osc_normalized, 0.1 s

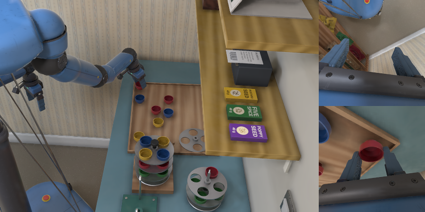R 687 8 890, 34 -1 -94, 3 100 0, 48. L 181 207 906, 1 0 -100, 0 100 0, 94. Base. Camera -373 -1149 2085, 55 52 -65, 71 -70 5

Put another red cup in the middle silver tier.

[-0.040, -0.094, 0.061, 0.000, 0.000, 0.000, 0.11, 0.000, 0.000, 0.000, 0.000, 0.000, 0.000, -1.00, 0.000, 0.000, 0.000]
